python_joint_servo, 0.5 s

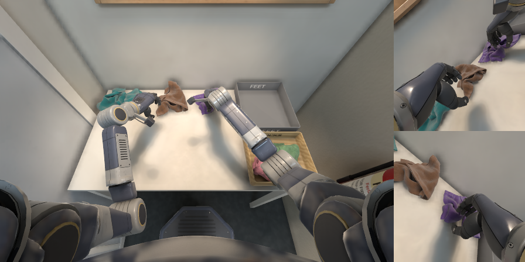R joints 9 39 -47 67 4 -58 35, 635 -56 892, 11 1 -99, 99 8 11, 36, tips 15 22 124, 21 73 125, 4 73 125, -12 73 121, -28 75 109. L joints -4 14 16 97 27 -62 -35, 563 187 951, 32 -12 -94, -88 32 -34, 50, tips 15 -14 124, 21 -79 126, 4 -80 125, -13 -80 122, -28 -82 109. Torso joints 661. Base. Head 0 58. Camera 103 0 1508, 53 0 -85, 0 -100 0
right.servo_j([0.164, 0.685, -0.829, 1.168, 0.078, -1.004, 0.610])
right.gripper.move(0.036)
right.move_thumb(0.015, 0.022, 0.124)
right.move_index(0.021, 0.073, 0.125)
right.move_middle(0.004, 0.073, 0.125)
right.move_ring(-0.012, 0.073, 0.121)
right.move_little(-0.028, 0.075, 0.109)
left.servo_j([-0.076, 0.237, 0.278, 1.695, 0.472, -1.074, -0.613])
left.gripper.move(0.050)
left.move_thumb(0.015, -0.014, 0.124)
left.move_index(0.021, -0.079, 0.126)
left.move_middle(0.004, -0.080, 0.125)
left.move_ring(-0.013, -0.080, 0.122)
left.move_little(-0.028, -0.082, 0.109)
torso.move(0.661)
base.move(0.000, 0.000, 0.000)
head.move(-0.001, 1.012)

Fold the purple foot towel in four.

right.servo_j([0.037, 0.798, -0.798, 0.900, 0.151, -0.914, 0.621])
right.move_thumb(0.015, 0.021, 0.124)
right.move_index(0.021, 0.072, 0.125)
right.move_ring(-0.013, 0.073, 0.121)
right.move_little(-0.027, 0.075, 0.109)
left.servo_j([-0.075, 0.238, 0.278, 1.695, 0.472, -1.075, -0.613])
left.move_thumb(0.015, -0.015, 0.124)
